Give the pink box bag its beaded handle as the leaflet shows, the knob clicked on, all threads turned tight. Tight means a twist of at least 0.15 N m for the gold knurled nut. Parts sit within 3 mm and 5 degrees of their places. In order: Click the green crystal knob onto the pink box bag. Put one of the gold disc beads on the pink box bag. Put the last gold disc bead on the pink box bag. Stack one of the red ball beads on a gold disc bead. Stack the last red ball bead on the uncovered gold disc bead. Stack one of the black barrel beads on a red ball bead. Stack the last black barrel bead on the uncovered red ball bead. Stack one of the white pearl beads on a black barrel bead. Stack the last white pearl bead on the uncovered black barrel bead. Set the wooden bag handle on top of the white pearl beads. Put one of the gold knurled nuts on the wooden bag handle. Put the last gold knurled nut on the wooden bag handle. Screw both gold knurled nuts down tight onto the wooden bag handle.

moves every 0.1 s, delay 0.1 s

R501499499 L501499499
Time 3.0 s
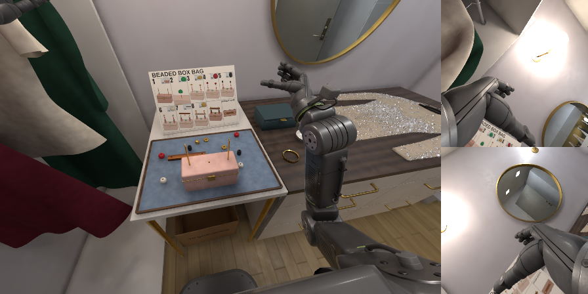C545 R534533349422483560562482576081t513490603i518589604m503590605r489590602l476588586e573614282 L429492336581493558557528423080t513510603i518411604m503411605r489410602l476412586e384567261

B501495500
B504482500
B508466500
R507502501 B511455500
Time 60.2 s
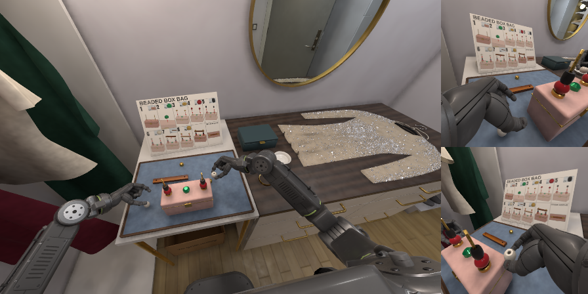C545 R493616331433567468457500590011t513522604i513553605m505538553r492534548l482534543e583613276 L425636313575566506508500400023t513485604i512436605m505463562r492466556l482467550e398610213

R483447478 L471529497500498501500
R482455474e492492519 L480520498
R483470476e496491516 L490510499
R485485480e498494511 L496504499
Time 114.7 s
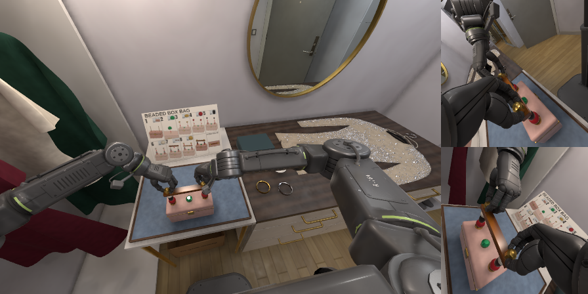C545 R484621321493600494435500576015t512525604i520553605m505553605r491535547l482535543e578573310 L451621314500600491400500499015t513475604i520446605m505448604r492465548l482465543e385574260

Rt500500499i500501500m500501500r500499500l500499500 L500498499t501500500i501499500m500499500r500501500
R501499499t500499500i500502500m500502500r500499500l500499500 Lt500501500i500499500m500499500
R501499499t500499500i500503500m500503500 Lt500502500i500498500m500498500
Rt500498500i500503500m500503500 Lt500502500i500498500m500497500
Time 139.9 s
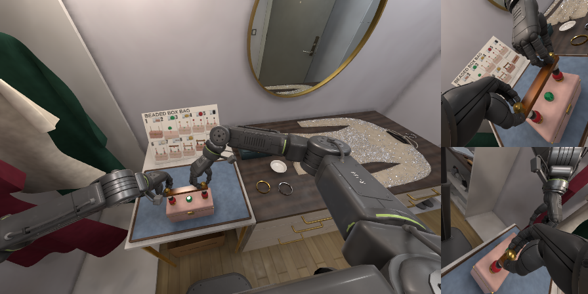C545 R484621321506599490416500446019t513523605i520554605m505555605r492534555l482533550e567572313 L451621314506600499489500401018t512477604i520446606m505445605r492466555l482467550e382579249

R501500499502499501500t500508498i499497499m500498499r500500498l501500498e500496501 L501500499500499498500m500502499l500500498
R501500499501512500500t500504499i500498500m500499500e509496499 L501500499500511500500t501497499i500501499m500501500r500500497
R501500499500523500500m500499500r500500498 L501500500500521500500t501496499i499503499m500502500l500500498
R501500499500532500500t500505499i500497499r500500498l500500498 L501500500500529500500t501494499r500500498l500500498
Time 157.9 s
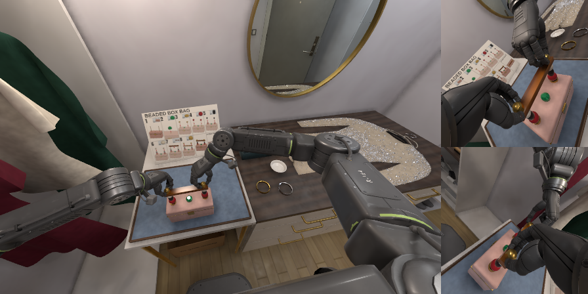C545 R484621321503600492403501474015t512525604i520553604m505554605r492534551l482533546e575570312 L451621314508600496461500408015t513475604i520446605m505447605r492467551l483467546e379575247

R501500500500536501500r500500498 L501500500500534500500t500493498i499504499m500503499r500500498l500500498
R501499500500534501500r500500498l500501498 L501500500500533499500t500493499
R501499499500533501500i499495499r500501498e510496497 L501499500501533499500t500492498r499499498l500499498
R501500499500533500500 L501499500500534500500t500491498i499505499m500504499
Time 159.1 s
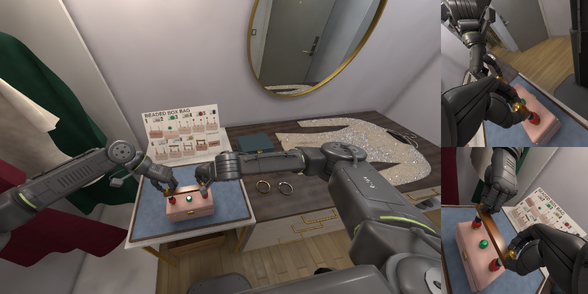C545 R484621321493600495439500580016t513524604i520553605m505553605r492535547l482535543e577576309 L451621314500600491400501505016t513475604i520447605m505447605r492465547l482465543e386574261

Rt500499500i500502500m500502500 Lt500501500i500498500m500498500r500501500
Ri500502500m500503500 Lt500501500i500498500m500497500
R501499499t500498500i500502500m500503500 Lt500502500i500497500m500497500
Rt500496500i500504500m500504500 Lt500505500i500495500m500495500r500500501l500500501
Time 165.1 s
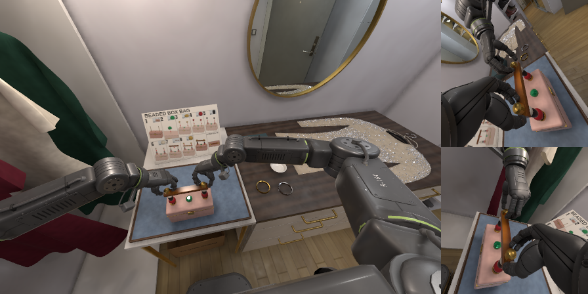C545 R484621321495597478403500524030t513518604i520561605m506561606r492534555l482533549e581571309 L451621314493599508421500439030t513482605i520440606m505439605r492467555l482467550e379572248

R499499498501463501500 L500499500498464497500
R499499498504459501500t500502500i500497500m500496500 L500499500497461495500t500497500i500504500m500503500e504509504
R499499497507456501500t500504500i500495500m500494500 L500500500496459492500t500495500i500506500m500505500
R500499497509455502500t500504500i500495500m500494500e473500508 L500500500495460489500t500495500i500506500m500505500
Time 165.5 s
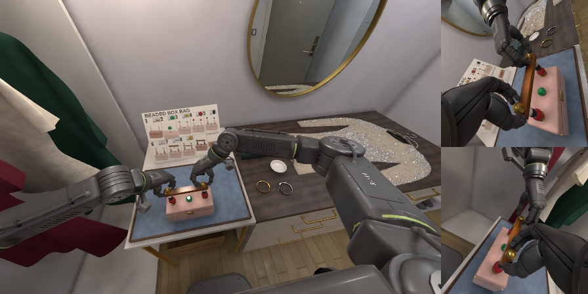C545 R484621321504598481403500478026t513520604i520558605m506558606r492534555l483533550e573573312 L451621314496600502455500411024t513480605i520443606m505442605r492467555l482467550e380575249

R500500497509460503500t500504500i500495500m500495500 L499500500496465488500t500495500i500504500m500505500
R500499497508468504500t500504500m500499500 L499500499497472490500t500498500m500501500
R501500498505480503500t500502500i500499500m500499499 L500500499499482494500t500494499i499504499m500503499r500500499
Rt500503499i499498499m500497499 L501500499500492497500t501490497i499506498m500504498r500500497l501500498
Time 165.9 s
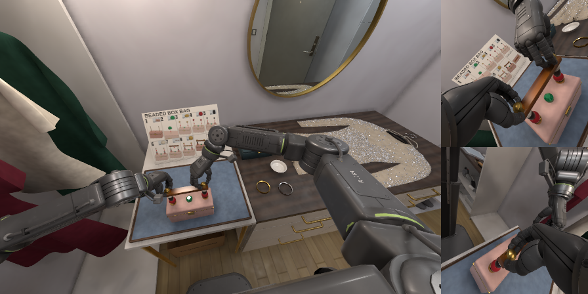C545 R484621321505600492419500441019t513523604i520554606m506555605r492534555l483533550e567573313 L451621314508600499489500401017t512476605i520446606m505446605r492467555l482467550e381579249

R502500499501506500500t501508498i499496499m500495498r500500498l500500498 L501500499500504499500t501489497i499507498m500505498
R501500499500518500500t501510497i499494498m499494498 L501500500500514500500t502489497i499507498m500506498
R501500499500529500500m499494498r500500497l500500498e522497495 L501500500500524500500r500500498l501500498
R502500500500536500500t501510498m499493498l500500498 L501500499500530500500t502489497i499507498m499504499r500500498
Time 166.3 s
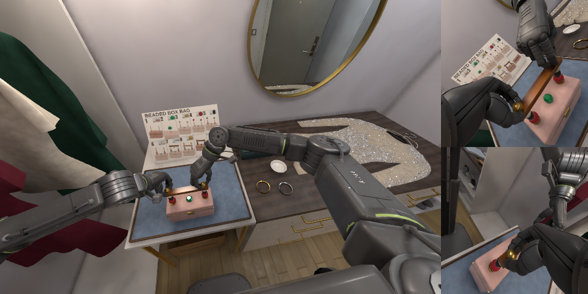C545 R484621321504600492412500453015t513525604i520552605m505553605r492534553l482533548e571573312 L451621314509600498478500403015t513475604i520447605m506448604r492467552l483467547e380577248

R502500500500538500500t500510497m500494498r500500498 L501500499500533500500t501490497i499506498m500502499r500500498l500500498
R502500500500538501500r500500498l500500498 L501500499500533500500t501493498i499505499m500501500r500500498l500500498
R502500499500536501500i499495499r500500498 L501500500500532500500m500502499r500499498
R502500499500535501500 L501500500501532500500t501491498i499507498m500503499l500499499
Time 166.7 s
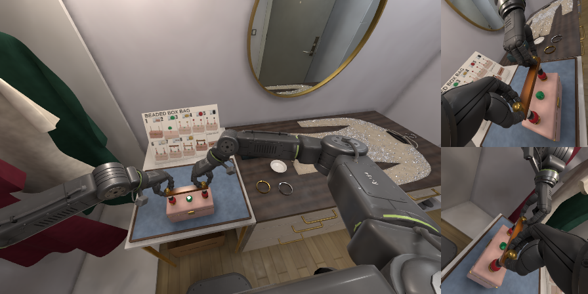C545 R484621321500600491400500496015t512525604i520552605m505553605r492534551l482533546e579571310 L451621314507600495442500418015t513475604i520447606m505447605r492467549l482467545e379573247

R502500498500534500500r500500498l500501498 L502500500501532500500t500490497m500504499r500499498l500499499
R502500499500533500500 L501500499500532500500m500503499
R502500499500534500500 L501500499500534500500r500499499l500499499
R502500499500535500500t502509498m500493498r500501499l500501499e500508498 L501499499500535500500t500491497
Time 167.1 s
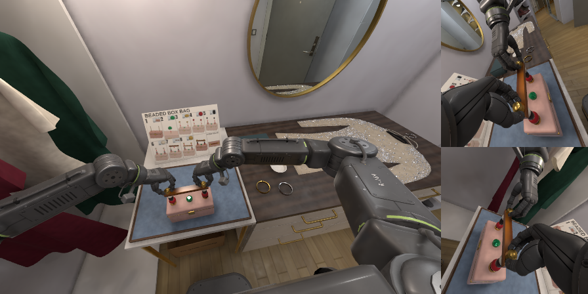C545 R484621321497600492406500535015t512525604i520552605m505553605r492534549l482534544e582572309 L451621314505600492416500446014t513474604i520447606m505447605r492465548l482466544e380573250

R502500498500537500500 L502499499500537500500
R502500498500537500500 L502499499500538500500
R502500498500534500500m499492497r499501499 L502500499500535500500t500490498i499508498m500504499r499499499l500499499e514502524
R502499498500529500500t500507498i499496499m499494498 L501499499500529500500t500492498i499506498m500503499r500499499
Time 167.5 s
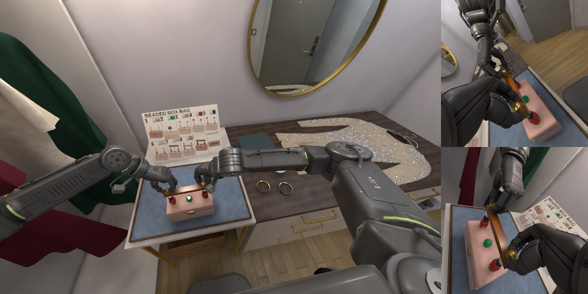C545 R484621321493600494429500570015t513525604i520552605m505553605r492535548l482535543e580576308 L451621314502600491401500486014t513475604i520447605m505448604r492465547l482465543e384574257

R502499499500519500500t500502499i500499499m500498499r501500500 L501499499500518500500t500497500i500502500m500501500r501500500l500501500
R501499498t500499500i500501500m501501500r501499501 L501498498t500501500i500499500m500499500r500501501l500501501
Rt500499500i500501500m501502500 Li500498500m500498500
R501498498t500498500i500502500m500502500 Lt500502500i500498500m500498500
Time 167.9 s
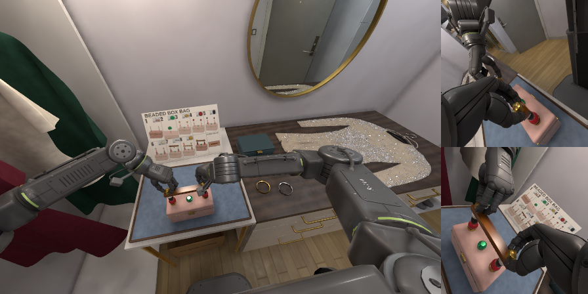C545 R484621320492600495441500581018t513524604i520554605m506555606r493534548l482535543e577578308 L451621314500600491400501502018t513476604i520445606m505446605r492465548l481466543e385574260

Rt500498500i500502500m500502500 Lt500502500i500497500m500498500
R501499499t500495500i500506500m500506500r500500501l500500501 Lt500505500i500494500m500495500r500500501l501500501
Ri500506500m500505500r499500503l500500502 Lm500495500r500500503l500500501
Ri500504500m500503500r499499503l500499503 Lr500501503l501501505
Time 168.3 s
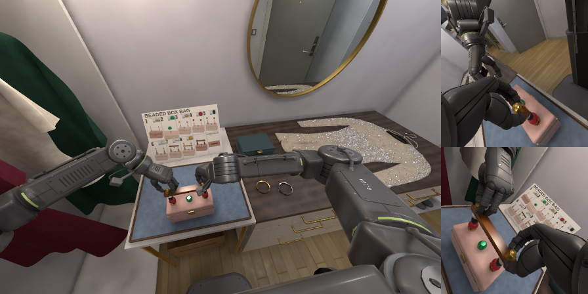C545 R484621321492600495441500581028t513520604i520560605m506561606r492534550l482535544e577578309 L451621314500600491400500502027t512480604i520440606m505441605r492465549l482466544e385574261

Rr500498503l500498504 Lr500500502
R501499499500499500500t500499501r500499503 L501499499501499500500t500501500r500502503l500500503
R501499501499492502500r500500502l500500502 L501499499504492500500r500501503l500500501
R502500502497483503500r500501503l501500502 L501499499507484501500l500500501
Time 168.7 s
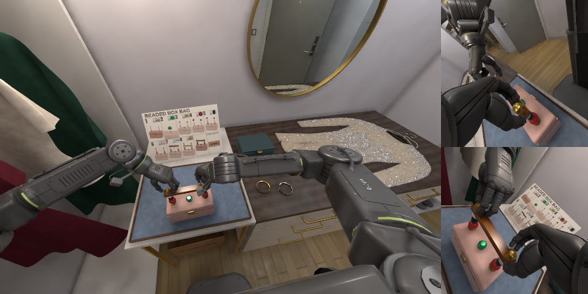C545 R484621321492600494439500580030t513518605i520561605m506561606r492533553l482533548e578578308 L451621314501600492400501500030t512482604i520439606m505440605r492467553l482467548e385574260

R502500502495474505500 L501499498509475502500
R502499501494469505500 L501499497510470502500r500500501l500500501
R501499501494467505500l500500501 L501499497508468502500
R500499501494467504500 L501499498507468502500r500499501
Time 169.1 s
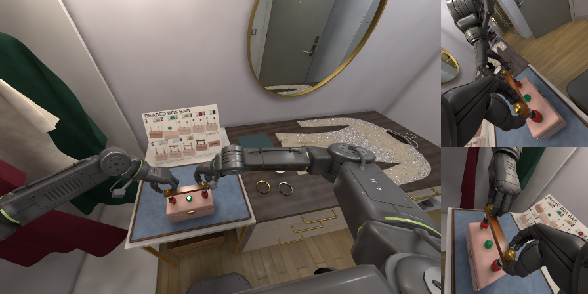C545 R484621321491598485417501555030t513518605i520561605m506561606r492533555l482533550e583574308 L451621314498600502405499468030t512482604i520439606m505440605r492467554l482467550e380573252

R499499501495467503500 L501499499504469501500
R499499501497466502500 L501499499502469500500
R499499500500464501500 L501499499499467498500
R500499499503461501500t500504500i500497500m499496500 L500499499497466497500t500497500i499505499m500502500
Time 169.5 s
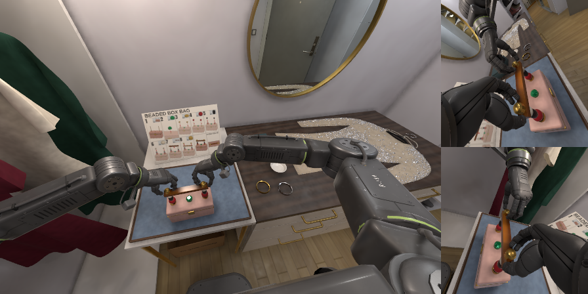C545 R484621322496598478402501518030t513518605i520561605m506561606r492534556l482533550e580572309 L451621314496600504424500436030t512482604i520439606m505440605r492466555l482467550e379573248

R499498497506458501500t500506500i500494500m499494500e478501508 L500499500496464494500t500495500i499507499m500504500
R500499496509457501500t500506500m500494500 L500500500495465493500i500506500m500504500
R500499497510461502500t500504500i500495500m500495500 L500500500495468492500t500496500i500504500m500505500
R500500497509467503500t500506498i499497499m500497499 L499500499496475492500t500499500i500499500m500501500
